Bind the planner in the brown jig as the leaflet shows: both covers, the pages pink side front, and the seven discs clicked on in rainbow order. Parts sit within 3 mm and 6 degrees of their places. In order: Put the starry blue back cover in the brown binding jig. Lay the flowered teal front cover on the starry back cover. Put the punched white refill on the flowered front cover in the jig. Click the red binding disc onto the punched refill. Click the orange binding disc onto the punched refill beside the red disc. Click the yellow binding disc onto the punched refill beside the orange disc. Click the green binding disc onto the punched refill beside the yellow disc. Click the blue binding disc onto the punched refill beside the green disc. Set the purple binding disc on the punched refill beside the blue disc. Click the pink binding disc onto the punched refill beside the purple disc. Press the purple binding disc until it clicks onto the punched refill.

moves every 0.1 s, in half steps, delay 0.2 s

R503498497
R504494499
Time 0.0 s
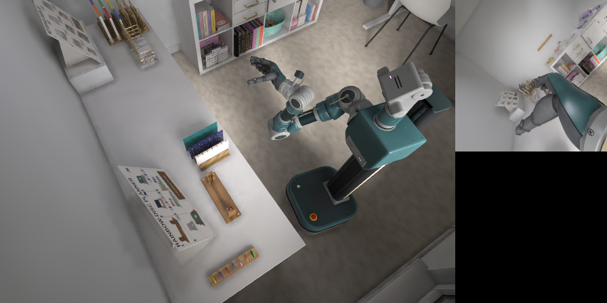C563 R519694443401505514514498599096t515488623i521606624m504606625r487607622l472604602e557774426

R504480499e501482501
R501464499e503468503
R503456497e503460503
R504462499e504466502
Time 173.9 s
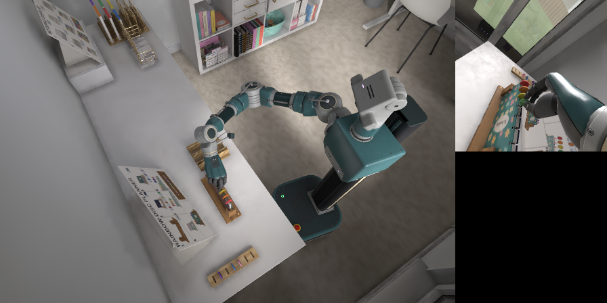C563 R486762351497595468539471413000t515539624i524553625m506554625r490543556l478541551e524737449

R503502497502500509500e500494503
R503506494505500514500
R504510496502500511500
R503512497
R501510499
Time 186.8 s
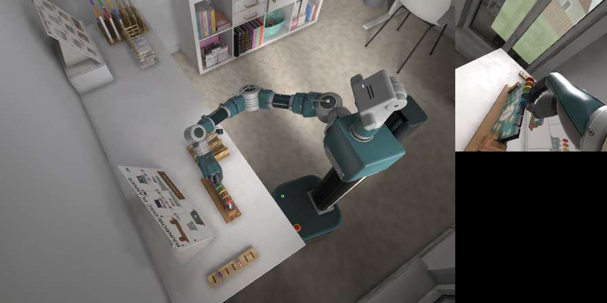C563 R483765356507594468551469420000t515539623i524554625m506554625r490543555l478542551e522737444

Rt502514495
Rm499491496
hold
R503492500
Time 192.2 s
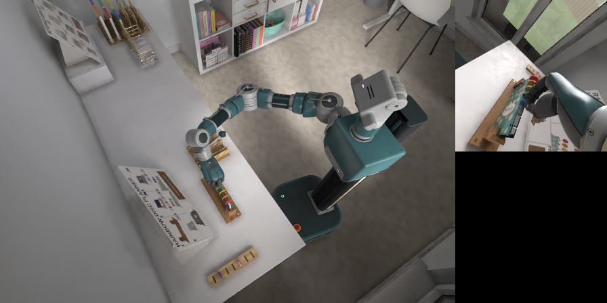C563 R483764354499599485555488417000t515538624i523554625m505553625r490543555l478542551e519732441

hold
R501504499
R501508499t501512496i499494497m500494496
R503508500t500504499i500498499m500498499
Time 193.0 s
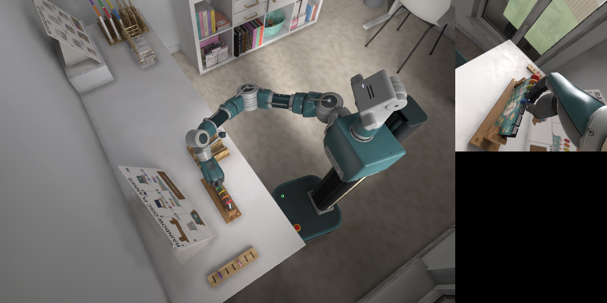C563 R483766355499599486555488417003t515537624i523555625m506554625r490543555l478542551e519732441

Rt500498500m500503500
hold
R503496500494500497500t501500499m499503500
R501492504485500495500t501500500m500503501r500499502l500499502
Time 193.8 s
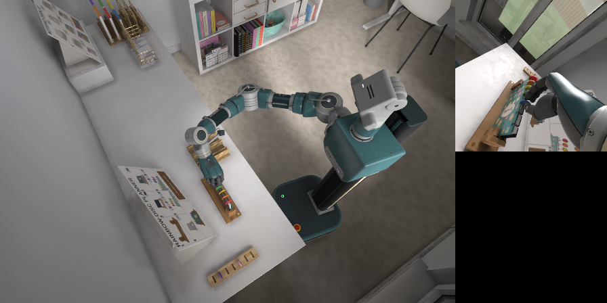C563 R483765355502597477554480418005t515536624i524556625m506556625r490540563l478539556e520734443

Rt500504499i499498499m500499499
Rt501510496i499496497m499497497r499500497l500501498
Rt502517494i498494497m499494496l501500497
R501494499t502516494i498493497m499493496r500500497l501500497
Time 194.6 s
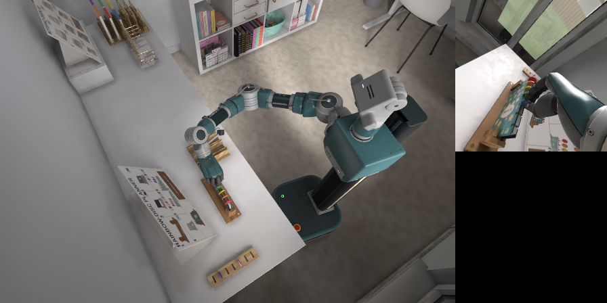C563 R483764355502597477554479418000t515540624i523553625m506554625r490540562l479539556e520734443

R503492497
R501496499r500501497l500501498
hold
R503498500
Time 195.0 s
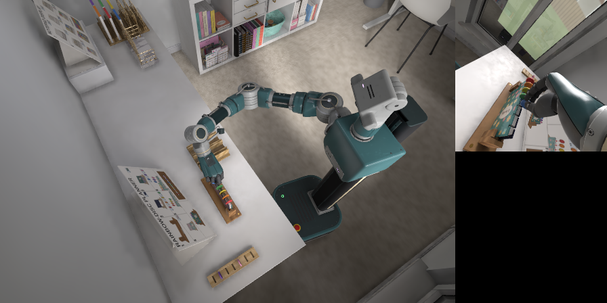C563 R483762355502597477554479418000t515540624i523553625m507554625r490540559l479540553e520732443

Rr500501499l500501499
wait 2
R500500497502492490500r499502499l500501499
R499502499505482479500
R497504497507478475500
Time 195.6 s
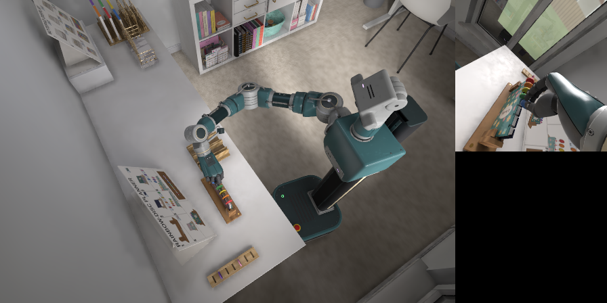C563 R483762355502597477554479418000t515540624i523553625m507554625r490541557l478541551e520732443

R497506497507480475500
R501508499505488485500
R504510499
R504508502
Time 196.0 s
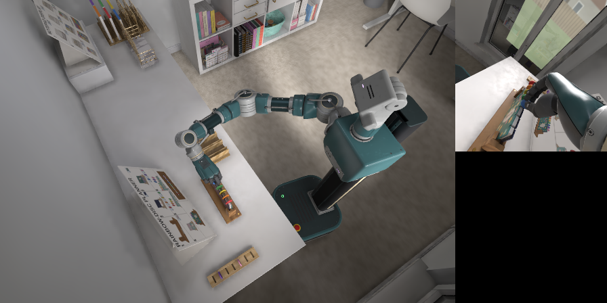C563 R483763355522596482561472426000t515540624i523553625m507554625r490543556l478542551e516732431

R503506500
hold
R503502497
R503500497
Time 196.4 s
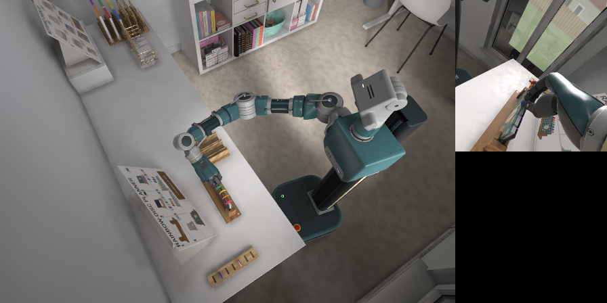C563 R483764356524596483562471427000t515540624i523553625m507554625r490543556l478542551e516733430

hold
Rt501517493m499490495
R504502499t502520491i498491496m499489494
R506508500t502521491
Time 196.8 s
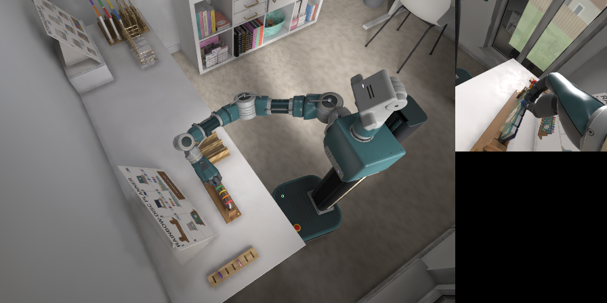C563 R483765355524596483561471427000t515540624i523553625m507554625r490543556l478542551e516733430

R504514502m498489494
R504516502m498488494
R503518500
R503520500
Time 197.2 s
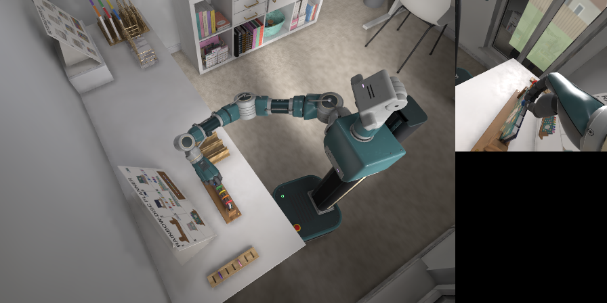C563 R483766355524596483562471427000t515541623i524553625m506554624r490543556l478542551e516733430

R503522500
R503520500i497489496m499489495
hold
hold
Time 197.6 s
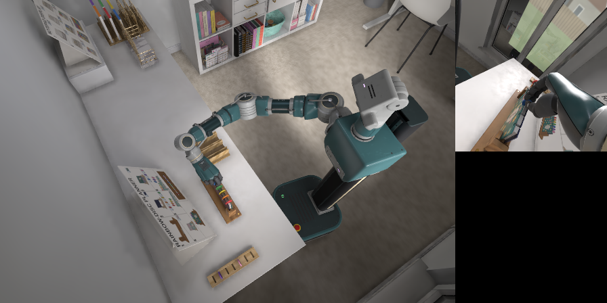C563 R483766356524595482562471427000t515542623i524554625m507554625r490543556l478542551e516734430

R503508497t502518492i498489495m498490495
R502496496t502517493i498489496
R502490496t502516494i498491497m499491496
R506488497t502515494i498492497
R506488497i498493497
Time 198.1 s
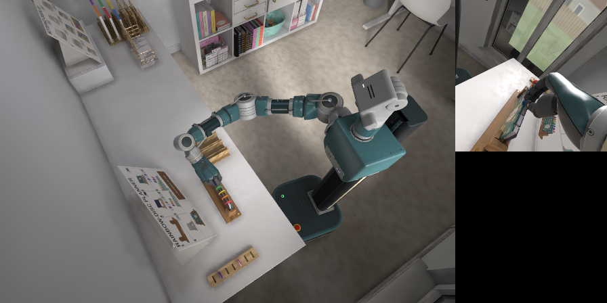C563 R483766355524596483561471427000t515541623i524553625m505554625r490543556l478542551e516734429

R504492499t501510496i499496498m500494497
Ri499497499
hold
Ri499497499
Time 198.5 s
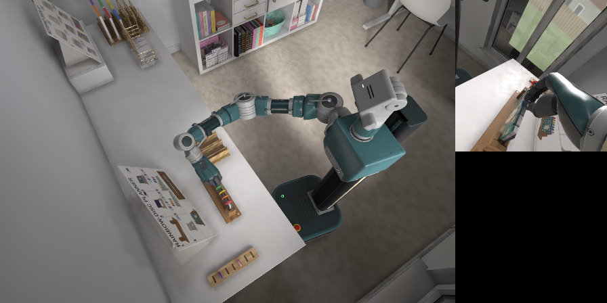C563 R483764355524596483562471427000t515541623i523552625m506554626r490543556l478542551e516733430

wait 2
R501502499
R501506499t501508497i499498499m500495497
R504508499t500503499i500499499m500498499
R504506499t500499500i500501500m500501500
Rt500499500m500502500
Rt500499500i500502500m500502500
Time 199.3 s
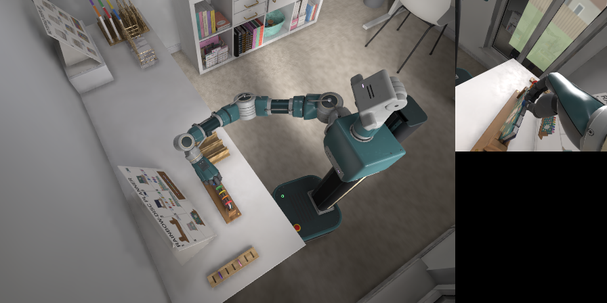C563 R483765355524596483561471426000t515540624i523553625m506554625r490543556l478542551e516733430

Rt500498500i500503500m500503500
Ri500503500
Rt500498499
hold
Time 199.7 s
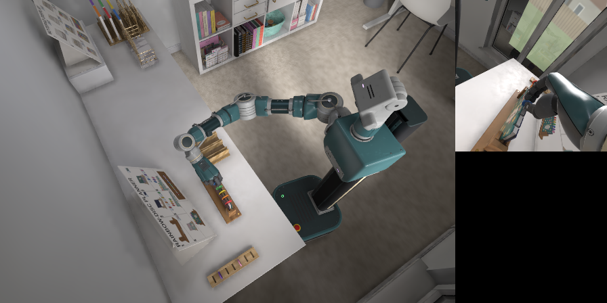C563 R483766355524596483561471427004t515537624i523555625m506557625r490543556l478542551e516734430

R503488497t500499500m500501500
R503468497t500501500m500502500e494478500
R506460483500510497500t500499501i500503500m500503500r500498502l501499502e496482501
R510474464500524494500t500498501r500499504l500499503e501500504
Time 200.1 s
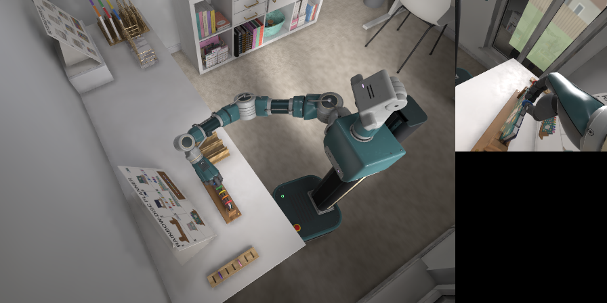C563 R483765355524596483561471426007t515535623i523557625m506558625r490543556l478542551e516733430

R512492445499534493500i500503501r501497504l501498506e504510507
R513500437500540492500r500499506l500499503
R513502434499544490500t500499500r500500504
R514502433499546490500r500500504l500500502
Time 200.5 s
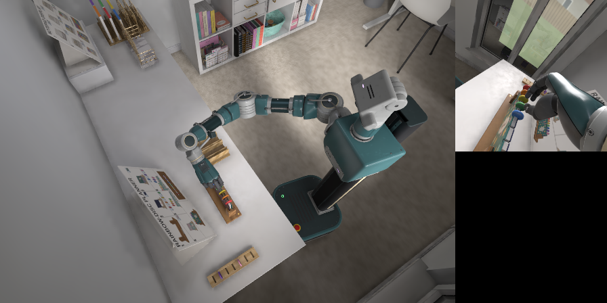C563 R484760348525595479549469418012t515534624i523560625m506561625r490541559l478541554e516732431

R516502431499546490500r500500502
R516504431500544492500r500500502
R514506427500548492500l500500501e500500500
R515504421499552490500r500500501e496490496
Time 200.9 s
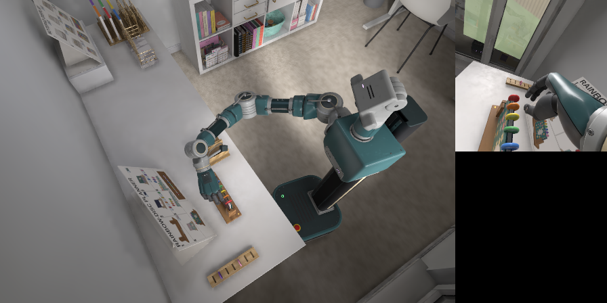C563 R487760334525593472517467407013t514533624i523561626m506561625r490540565l478540557e517735432

R516504417499554490500l501500501
R516508414499556490500
R515510416499554490500
R512512418499552490500l500499501
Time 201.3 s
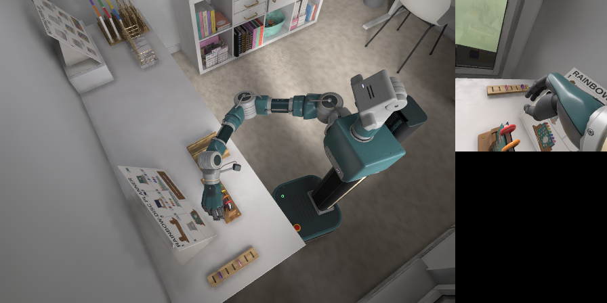C563 R489761317520591465480468407013t514533624i523561626m506561625r490540566l478540558e516733431

R507514422498548491500
R504516428499542493500
R500520435500538494500
R497522440499536496500
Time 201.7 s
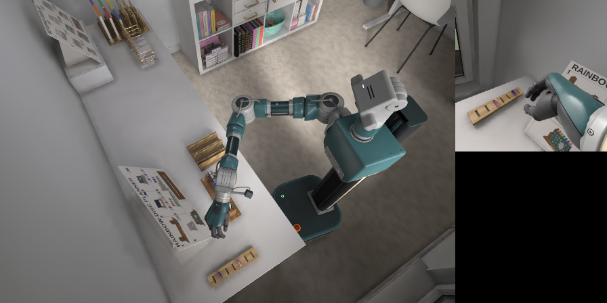C563 R491764299514590458445472421013t514533624i523561626m506561625r490540566l479539559e513729420

R495528447499530496500
R492530453500524497500
R486538456500522497500
R482548454500520497500e517524441
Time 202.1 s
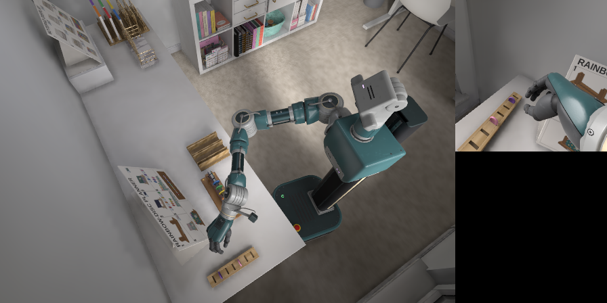C563 R490769287508589455426475437013t514533624i523561626m506561625r490540566l478539560e514736407

R478558452500520497500e521524437
R478558455500518497500
R483556464500514497500
R490548480500508500500
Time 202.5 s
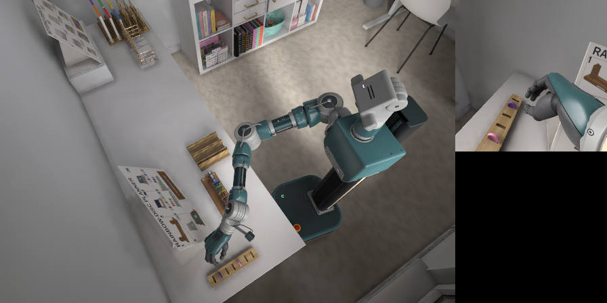C563 R486779277504589455417478449013t514533624i523561626m506561625r490540566l478539560e518741394

R495538491
R500520497
R501506499500502500500
hold
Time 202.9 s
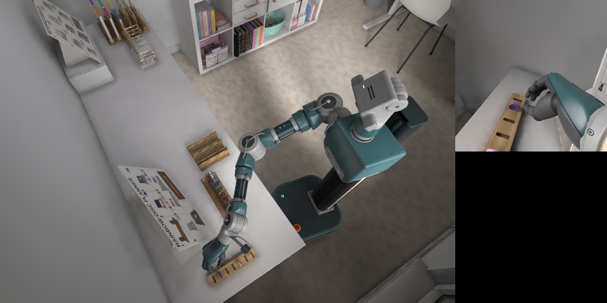C563 R483790272502589455413479455013t514533624i523561626m506561625r490540566l478539560e522746386

hold
hold
R518504484
R530510470
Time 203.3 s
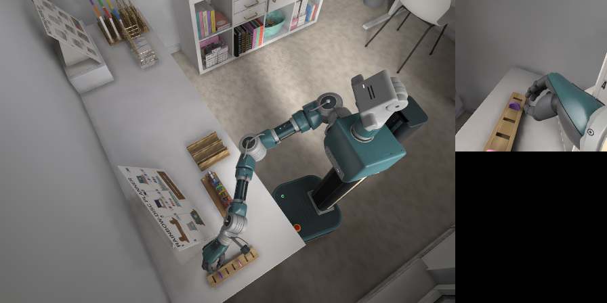C563 R483791272502589455413479455013t514533624i523561626m506561625r490540566l478539560e522747386

R525520474
R510526488t501502500i500496499m500497500
R503522497t501504500i500494499m500495500
R503510500t500504500i500494500m500495500e500500497
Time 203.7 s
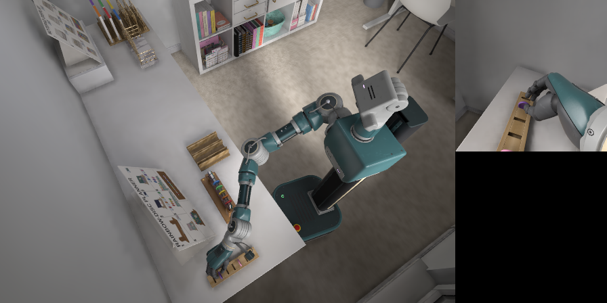C563 R487793267502589455413480455013t514533624i523561626m506561625r490540566l478539560e525749382

Rt500504500i500496500m500495500
Rt500504500i500495500m500495500
Rt500500499i500499500m500497500
Rt501506497i499496498m500498498r500500499l500500499
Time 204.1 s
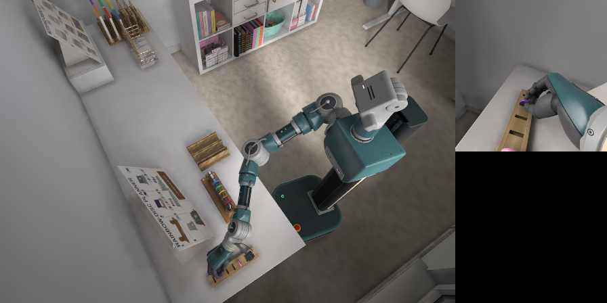C563 R487796267502589455413479455003t515537625i524555626m506555626r490540566l478539560e525749381

Rt501514495i498494497m500496496r500500497l501500497
Rt502518494i498492497m500494496
R501482501r500500497l501501497
R504454504500498503500t502515495r500500497
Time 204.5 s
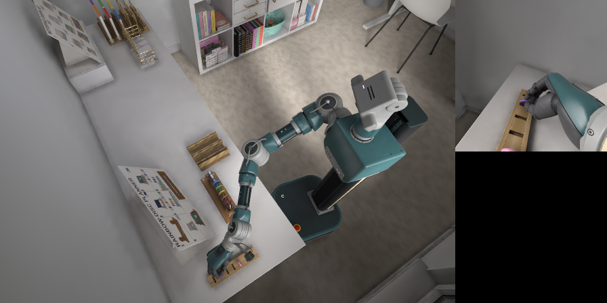C563 R487796267502589455413480455001t515538624i523553625m506554624r490540564l479539558e525749381

R510434523501490504500r500500497l500500498
R518432552502476509500r500500497l500500498e462464571
R522432577504466513500e456454597
R526432590505460514500i498492496r500501497l500501498
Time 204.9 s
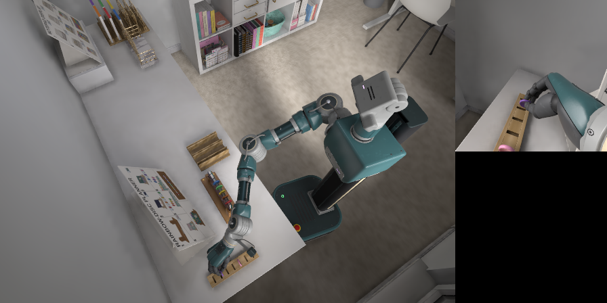C563 R488786270502589455416478451000t515539624i523554626m507554625r490540561l479540555e522747385

R529432593507456513500
R530432595507454513500
R527434595505454514500i499492497r500501499l500501499
R521438597505454514500
